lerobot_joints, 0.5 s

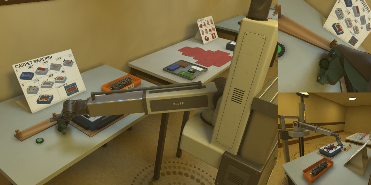R joints -35 77 245 -35 -58 69, 743 380 -8, 1 1 -100, 94 -35 1, 15, tips 17 23 105, 18 71 105, 6 35 84, -9 30 76, -18 32 67. Torso joints 710. Base. Camera -285 1101 912, 52 -71 -48, -78 -62 8
{"j1.pos": -34.6, "j2.pos": 77.2, "j3.pos": 244.7, "j4.pos": -35.1, "j5.pos": -58.3, "j6.pos": 68.9, "grip.pos": 17, "thumb_x.pos": 16.8, "thumb_y.pos": 22.6, "thumb_z.pos": 104.7, "index_x.pos": 17.5, "index_y.pos": 71.4, "index_z.pos": 104.7, "middle_x.pos": 6.4, "middle_y.pos": 34.7, "middle_z.pos": 83.9, "ring_x.pos": -8.6, "ring_y.pos": 30.5, "ring_z.pos": 75.6, "little_x.pos": -17.6, "little_y.pos": 31.6, "little_z.pos": 67.0, "t1.pos": 709.5, "forward.pos": 0.0, "left.pos": 0.0, "turn_left.pos": 0.0}

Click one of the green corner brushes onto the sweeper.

{"j1.pos": -34.5, "j2.pos": 79.3, "j3.pos": 238.8, "j4.pos": -34.3, "j5.pos": -60.0, "j6.pos": 67.5, "grip.pos": 0, "thumb_x.pos": 17.7, "thumb_y.pos": 31.9, "thumb_z.pos": 102.3, "index_x.pos": 18.4, "index_y.pos": 61.5, "index_z.pos": 101.8, "middle_x.pos": 6.4, "middle_y.pos": 32.0, "middle_z.pos": 76.2, "ring_x.pos": -8.4, "ring_y.pos": 28.6, "ring_z.pos": 68.6, "little_x.pos": -15.6, "little_y.pos": 30.4, "little_z.pos": 59.1, "t1.pos": 709.5, "forward.pos": 0.0, "left.pos": -0.2, "turn_left.pos": 0.0}
